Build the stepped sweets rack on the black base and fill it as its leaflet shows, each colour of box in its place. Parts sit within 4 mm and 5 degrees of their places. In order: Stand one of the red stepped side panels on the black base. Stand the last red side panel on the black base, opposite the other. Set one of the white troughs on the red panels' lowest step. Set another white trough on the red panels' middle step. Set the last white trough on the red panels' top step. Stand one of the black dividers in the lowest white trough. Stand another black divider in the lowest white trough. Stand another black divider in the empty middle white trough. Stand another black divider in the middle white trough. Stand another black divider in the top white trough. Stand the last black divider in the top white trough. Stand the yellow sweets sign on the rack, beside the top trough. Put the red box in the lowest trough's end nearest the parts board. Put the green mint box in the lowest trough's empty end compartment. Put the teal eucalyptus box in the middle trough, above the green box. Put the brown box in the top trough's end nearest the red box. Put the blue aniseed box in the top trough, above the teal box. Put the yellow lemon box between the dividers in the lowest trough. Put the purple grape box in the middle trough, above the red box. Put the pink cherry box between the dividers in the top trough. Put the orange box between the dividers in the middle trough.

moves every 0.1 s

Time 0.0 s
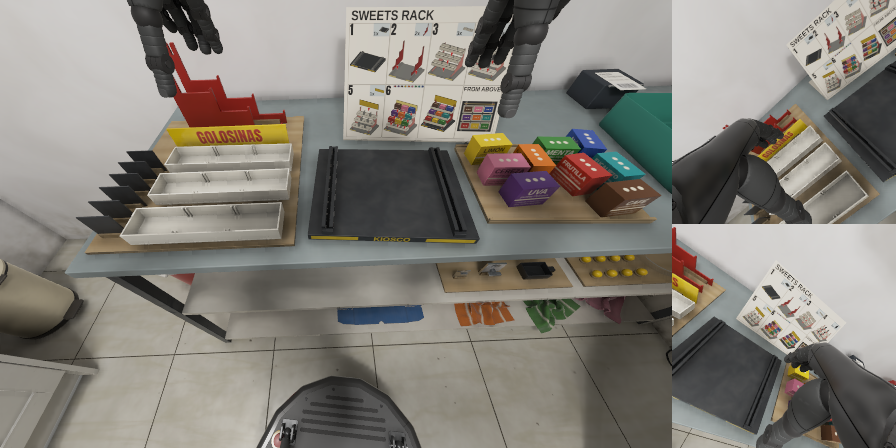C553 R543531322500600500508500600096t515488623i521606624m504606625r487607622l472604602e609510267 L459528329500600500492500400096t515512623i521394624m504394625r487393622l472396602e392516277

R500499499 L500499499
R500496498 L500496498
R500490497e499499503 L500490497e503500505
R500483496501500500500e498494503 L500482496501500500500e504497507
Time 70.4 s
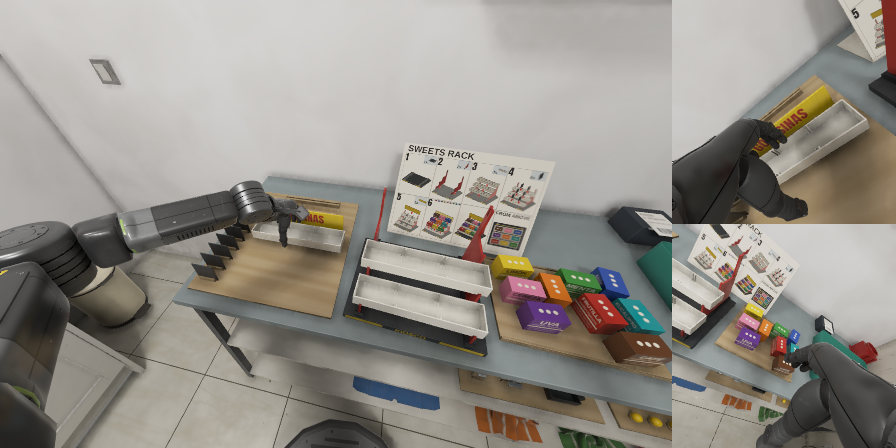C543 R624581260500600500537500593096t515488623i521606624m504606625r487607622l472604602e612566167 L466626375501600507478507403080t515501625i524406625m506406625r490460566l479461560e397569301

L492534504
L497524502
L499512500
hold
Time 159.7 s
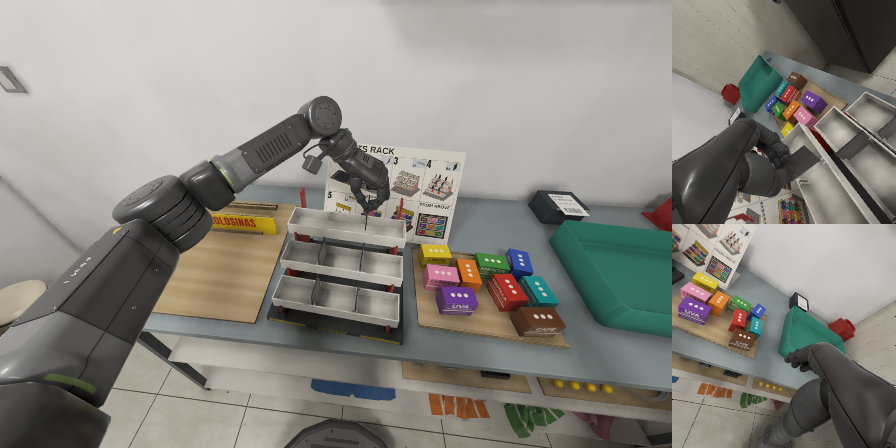C543 R624581260500600500537500593096t515488623i521606624m504606625r487607622l472604602e611566167 L519592364506599515404501527000t517457623i522444623m505445622r490460566l479461560e437561318

L499502501499500501500
L500503501
L500503501
L500504501
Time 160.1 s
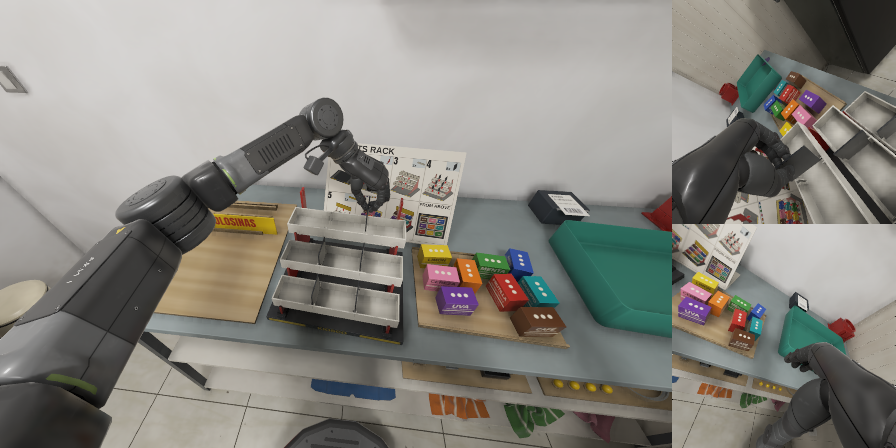C543 R624581260500600500537500593096t515488623i521606624m504606625r487607622l472604602e611566167 L519593364505599514404501527000t517457623i522444623m505445622r490460566l479461560e438561318

L499505500
L500504500
L499503499
L498502499
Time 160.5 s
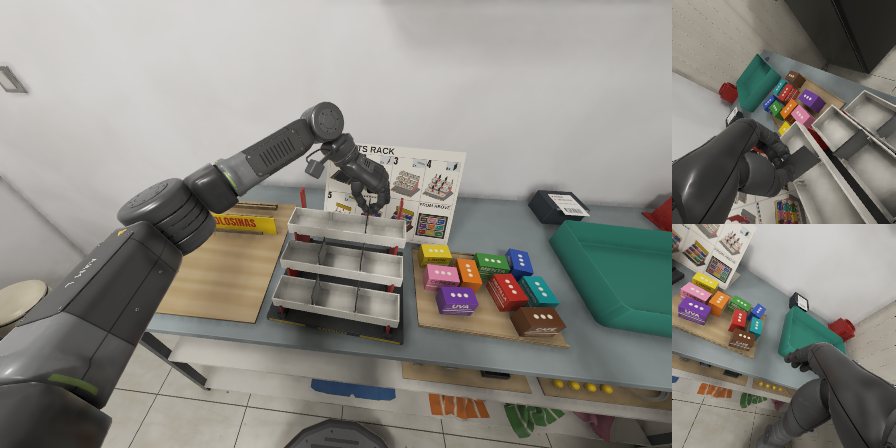C543 R624581260500600500537500593096t515488623i521606624m504606625r487607622l472604602e611566167 L519594364505599514404501527000t517457623i522444623m505445622r490460566l479461560e438562318

L496502499499500500500
L498503502495500501500
L500504504491500502500
L502504505490501502500
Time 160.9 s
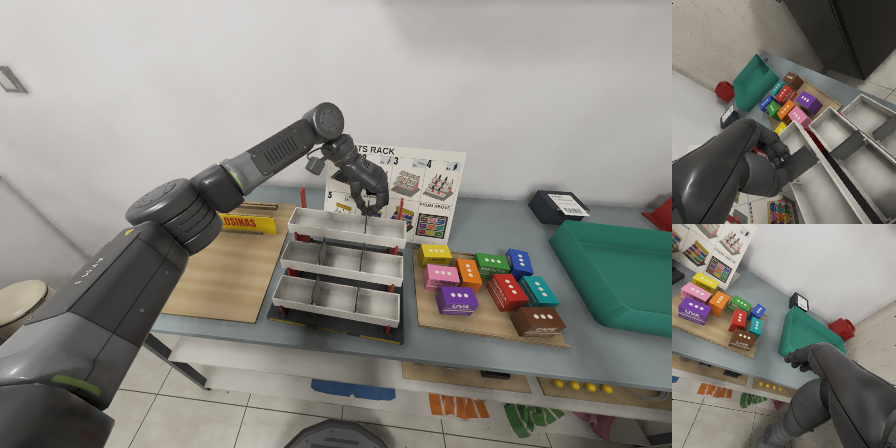C543 R624581260500600500537500593096t515488623i521606624m504606625r487607622l472604602e611566167 L519596364503600506404501527000t517457623i522444623m505445621r490460566l479461560e440562318

L502503505492501502500
L500503505493500502500
L499504505493500501500
L498507504
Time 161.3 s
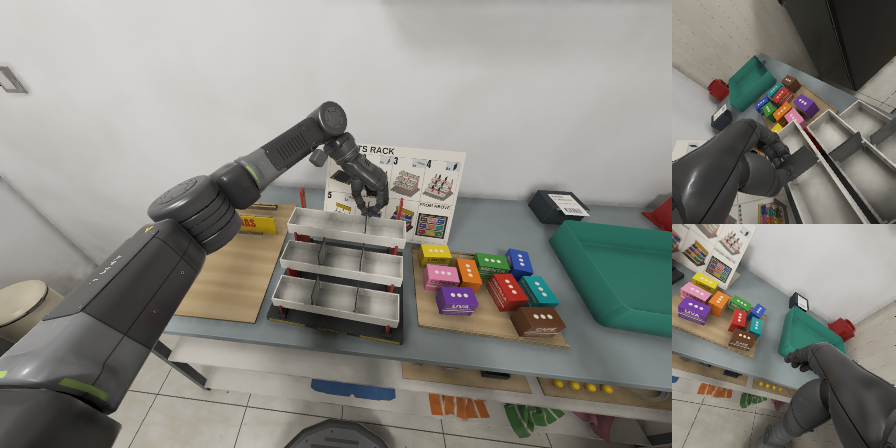C543 R624581260500600500537500593096t515488623i521606624m504606625r487607622l472604602e611566167 L519598366501600496404502528000t517457623i522444623m505445621r490460566l479461560e448561318

L500509502498500500500
L500512502
L500512501
L499508501
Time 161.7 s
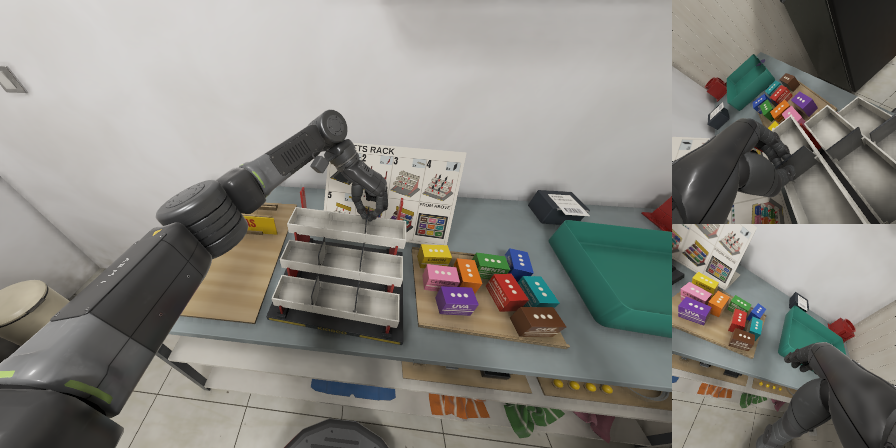C543 R624581260500600500537500593096t515488623i521606624m504606625r487607622l472604602e611565167 L519602366501600495404502527000t517457623i522444623m505445621r490460566l479461560e450563318

hold
hold
hold
Lt499507500i499497500m500496500
Lt500506500m501496500
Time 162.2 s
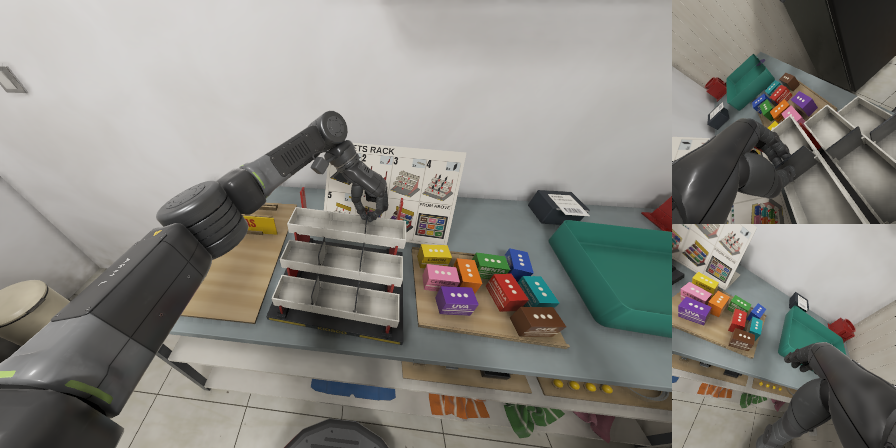C543 R624581260500600500537500593096t515488623i521606624m504606625r487607622l472604602e611566167 L519602366501600495404502527002t517460623i521443623m505444621r490460566l479461560e450563318

Lt500506500i499497500
Lt499510501i500497500m500496500
Lt498507501i500496500m499494502
Lt498504501i501494501
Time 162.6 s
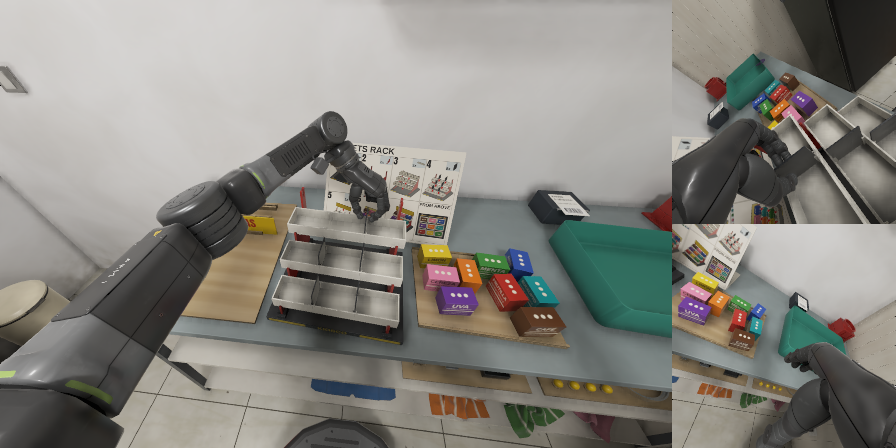C543 R624581260500600500537500593096t515488623i521606624m504606625r487607622l472604602e611565167 L519603366501600495404502527016t515469624i521438623m505437623r490460566l479461560e450563318

Li500497501m499498502
L499500500t499499501m500499502
hold
Lt500499500i500500501m500499501
hold
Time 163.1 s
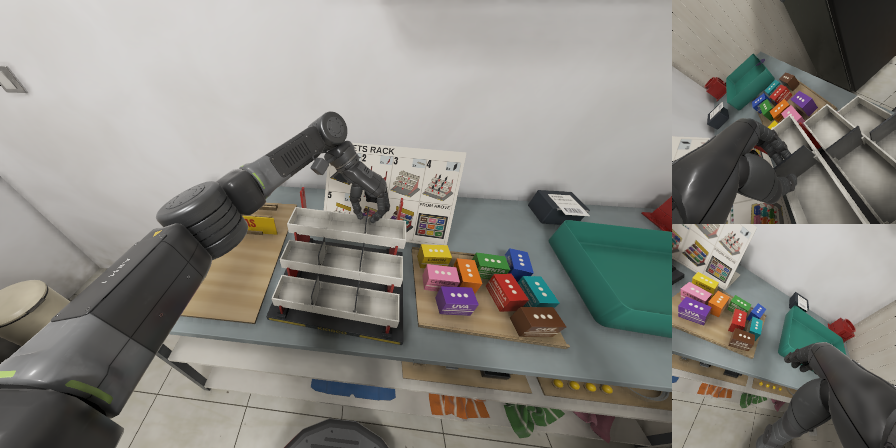C543 R624581260500600500537500593096t515488623i521606624m504606625r487607622l472604602e611566167 L519603366501600495404502527018t514468624i521436625m504435625r490460566l479461560e450563318

hold
L499487500t501500500i503502500m502503500
L496475500500499500500t501496499i503500500m502501500e496484502
L484466498500496500500t501500500i502501500
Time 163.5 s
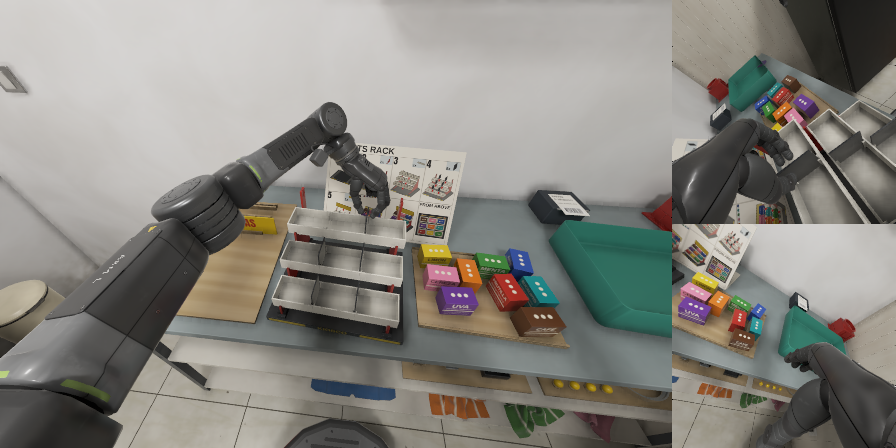C543 R624581260500600500537500593096t515488623i521606624m504606625r487607622l472604602e611565167 L518597366501600496404502527015t515467624i523437625m506437625r490460566l479461560e450561318

L469469496500493500500t500497500m500501500
L454483494500488500500t501492498i499504499m500504499r500500498l500500498
L445499493500485500500t500499500i500501500m500501500r499500500l500501500
L440510491499482500500t500504501r500500501l500500501e430512484
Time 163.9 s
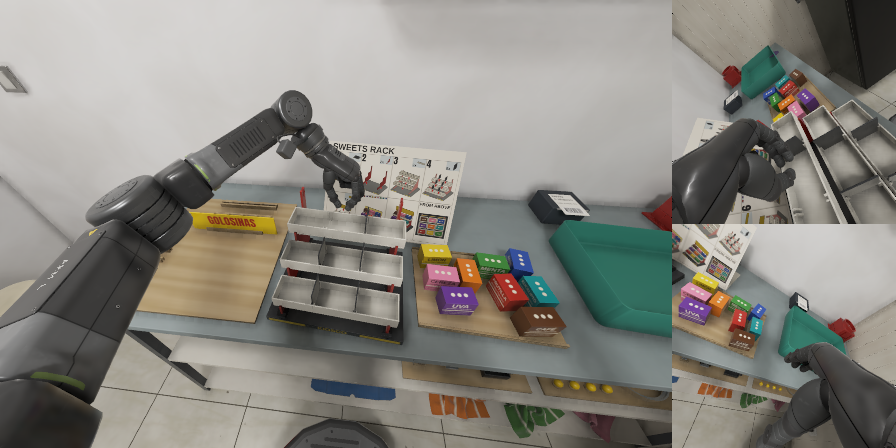C543 R624581260500600500537500593096t515488623i521606624m504606625r487607622l472604602e611565167 L501592363502600496401502510009t516463623i523439625m506439625r490460565l478461559e429560316

L440511491499482500500m500499501r500500501
L442511491500482501500
L443511491500482501500
L442511491500482501500
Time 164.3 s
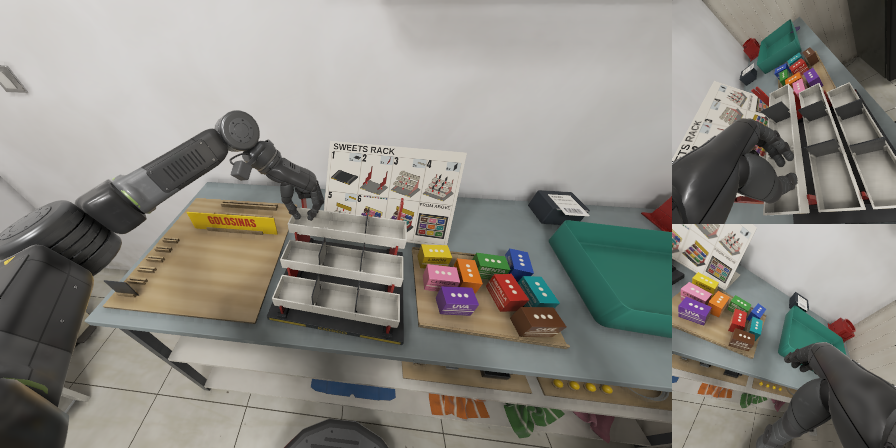C543 R624581260500600500537500593096t515488623i521606624m504606625r487607622l472604602e612566167 L478596359502600497401501484015t515468625i523438625m506438626r490460566l478461560e404564306

L442511491499483500500e451502465
L441512492500483500500e454500462
L441511492500482500500e458499460
L441511492500482501500e463498460
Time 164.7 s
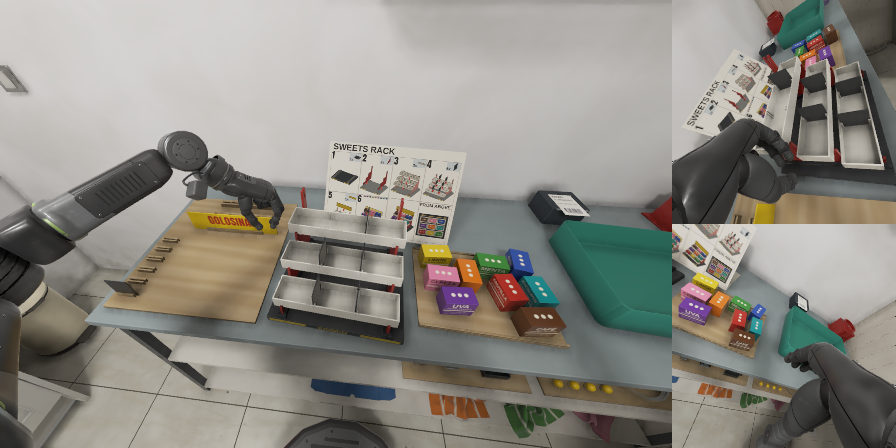C543 R624581260500600500537500593096t515488623i521606624m504606625r487607622l472604602e612566167 L455600355502600498408501461015t515468625i523438625m506438626r490460566l478461560e386565291

L441511492500482501500e466496458
L442512492500482501500
L443511492500482500500
L442511492499482500500
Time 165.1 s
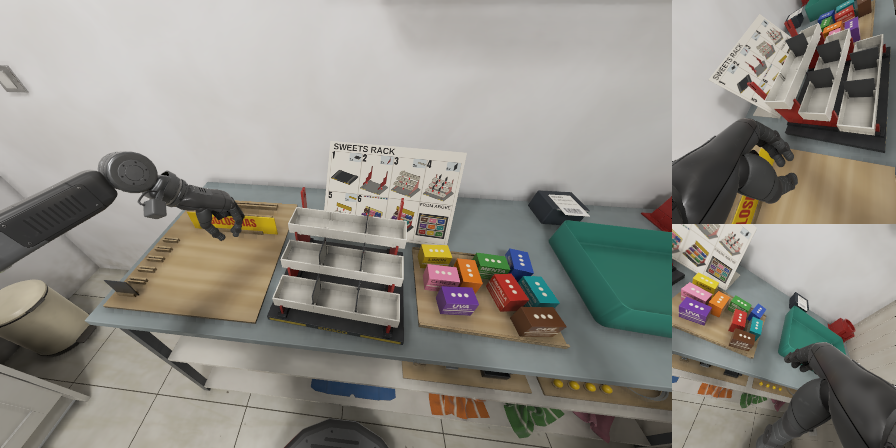C543 R624581260500600500537500593096t515488623i521606624m504606625r487607622l472604602e612566167 L432605352502600498420501439015t515468625i523438625m506438626r490460566l478461560e374563275

L442511492499482501500
L442511493500482501500
L443511493500482501500
L443511492500482501500
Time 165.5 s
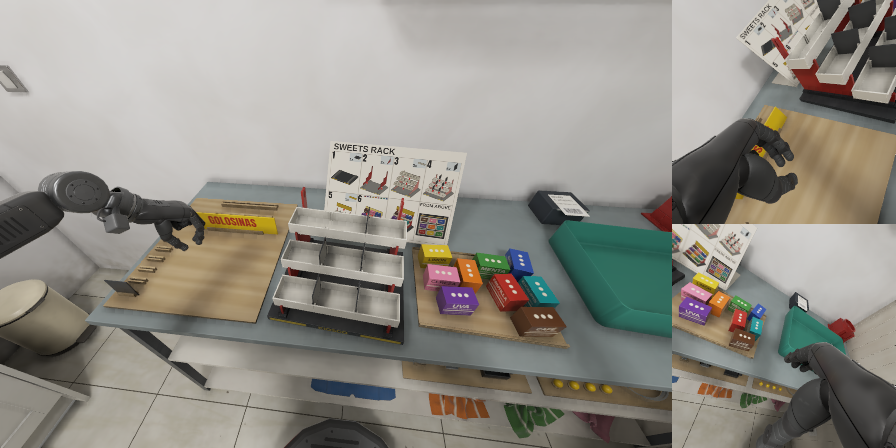C543 R624581261500600500537500593096t515488623i521606624m504606625r487607622l472604602e612566168 L409610348502600499438500422015t515468625i523438625m506438626r490460566l478461560e368560260

L442511492500482501500
L442511492500482501500
L442511492500482501500
L442511492500482501500
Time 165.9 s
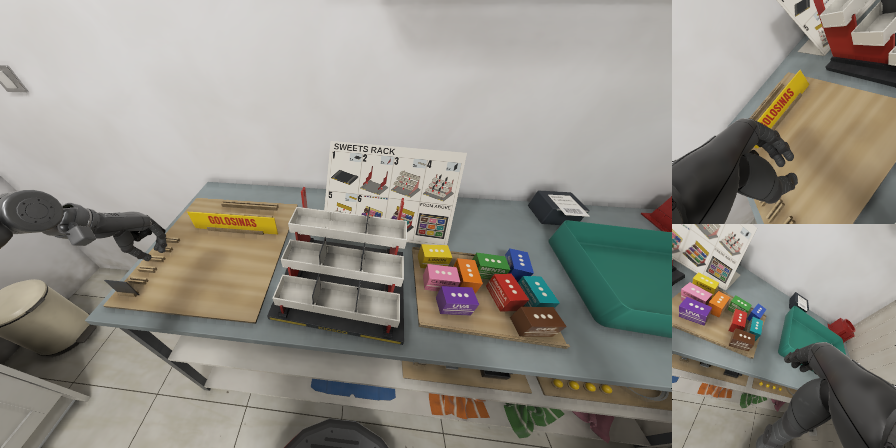C543 R624581261500600500537500593096t515488623i521606624m504606625r487607622l472604602e612565168 L386614344501600499459500409015t515468625i523438625m506438626r490460566l478461560e366556249

L443511492500482500500
L442511492501482501500
L443512492500482501500
L449517493500484501500
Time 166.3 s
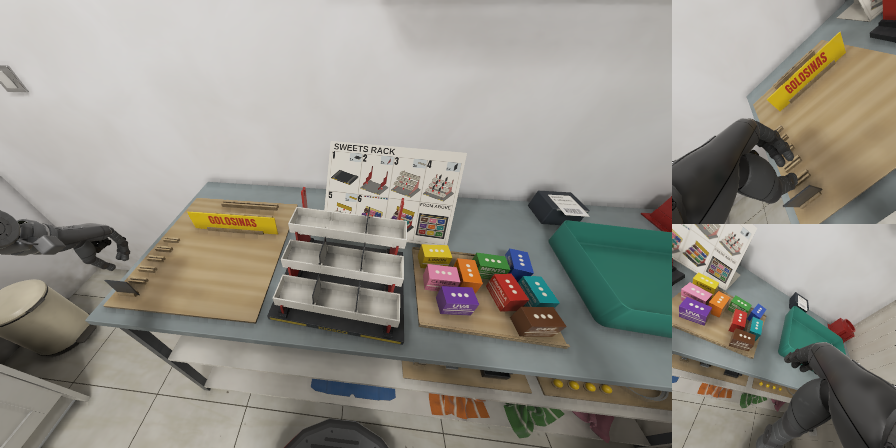C543 R624581261500600500537500593096t515488623i521606624m504606625r487607622l472604602e612565168 L364619340501600500482500402015t515468625i523438625m506438626r490460566l478461560e365553243

L457524494500487501500
L473526497500492501500
L488524499
L498514501
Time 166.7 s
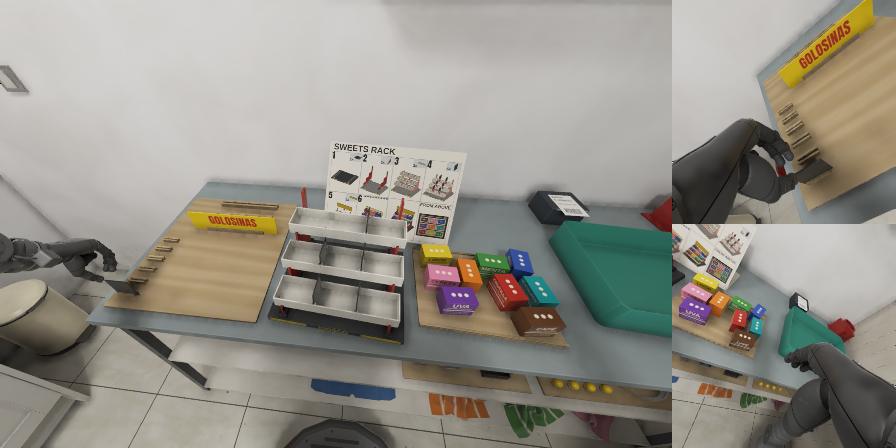C543 R624580261500600500537500593096t515488623i521606624m504606625r487607622l472604602e613565168 L354629339501600500492500400015t515468625i523438625m506438626r490460566l478461560e365554244

hold
L501500501
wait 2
L501499501
hold
L503498501
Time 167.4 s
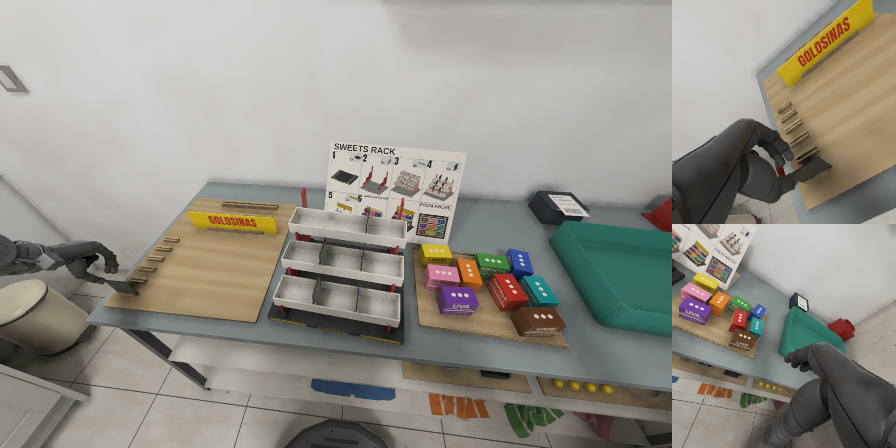C543 R624580261500600500537500593096t515488623i521606624m504606625r487607622l472604602e612565168 L354629339500600500492500400015t515468625i523438625m506438626r490460566l478461560e365554244

hold
hold
hold
L502509501
L502518501
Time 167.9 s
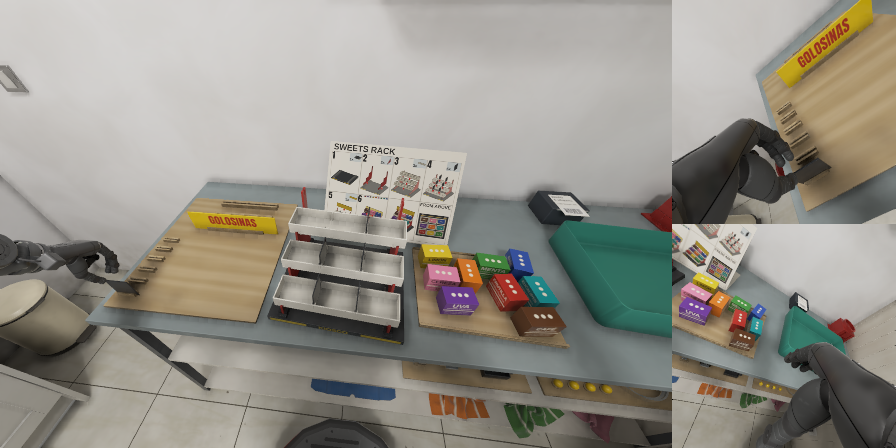C543 R624581261500600500537500593096t515488623i521606624m504606625r487607622l472604602e612565168 L355630339500600500492500400015t515468625i523438625m506438626r490460566l478461560e365554245

L502524501
L501522501
L501515501
hold
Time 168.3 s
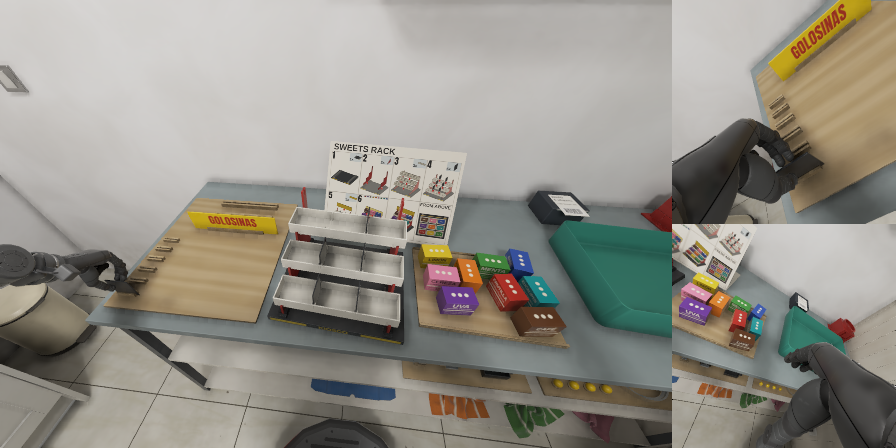C543 R624580261500600500537500593096t515488623i521606624m504606625r487607622l472604602e613565168 L355638339501600500492500400015t515468625i523438625m506438626r490460566l478461560e366557247

hold
hold
Lt500492499i498503500m498504500
Lt501487497i498507498m499507497
